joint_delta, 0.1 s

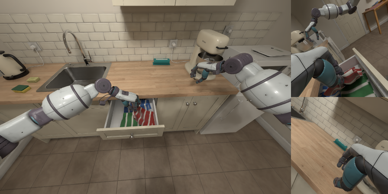R joints 51 62 -17 106 61 -58 10, 757 -420 1045, 24 8 -97, 94 25 25, 37, tips 21 29 153, 30 87 154, 6 86 154. L joints 77 46 -65 107 99 -56 -45, 615 32 921, 0 -22 -98, 1 98 -22, 0, tips 21 -43 155, 30 -61 154, 6 -61 154. Torso joints 482. Base. Head -5 45. Camera 196 -7 1447, 70 -6 -71, -9 -100 0

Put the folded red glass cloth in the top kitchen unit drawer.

R499500499500499500500501t500500500i500500500m500500500 L470514515487531512447501t502479494i499510496m500503498 B500500500
